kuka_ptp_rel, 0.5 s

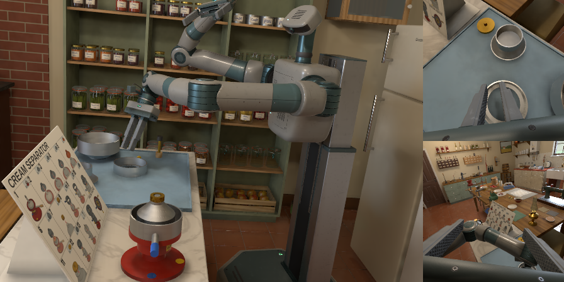R joints 95 30 -23 129 -94 91 61, 464 -54 597, 55 77 -32, 73 -63 -27, 128. L joints 90 8 -93 82 -115 100 113, 717 38 123, 35 32 -88, 66 -75 -2, 26. Torso joints 638. Base. Camera 801 1526 601, -25 -93 -28, -97 23 9

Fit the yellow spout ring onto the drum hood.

R: PTP_REL {A1 0.06, A2 -0.10, A3 -0.10, A4 -0.02, A5 -0.08, A6 0.02, A7 0.05}
L: PTP_REL {A1 -0.98, A2 -8.33, A3 0.51, A4 -8.20, A5 0.08, A6 -2.48, A7 -4.18}
